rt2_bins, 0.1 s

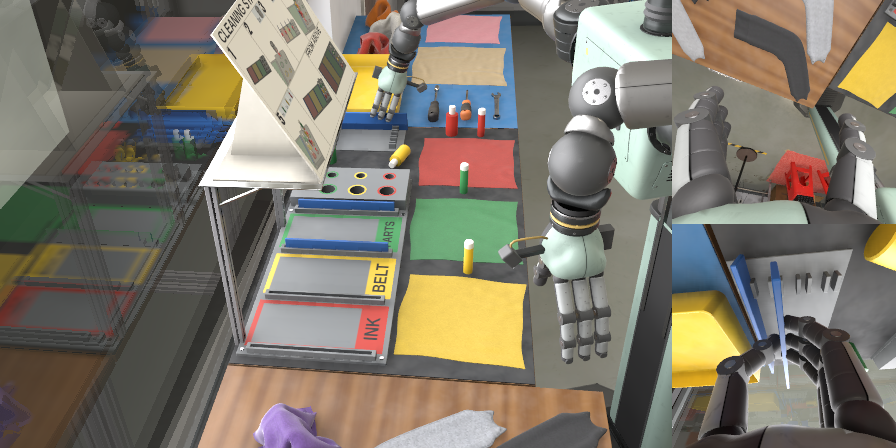R 378 -783 77, 30 -9 -95, 32 95 1, 0, tips 0 -11 144, 23 7 146, 0 7 147, -23 7 146. L 380 410 376, 0 0 -100, 0 -100 0, 126, tips 0 76 145, 23 -74 147, 0 -74 147, -23 -74 147. Base. Camera 765 1136 1097, -10 -81 -58, -98 17 -7

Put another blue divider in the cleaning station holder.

0 128 134 137 128 128 128 255 128 128 128 128 128 128 128 128 128 128 128 128 128 128 128 128 128 128 0 128 128 128 128 128 128 128 128 128 128 128 128 128 128 128
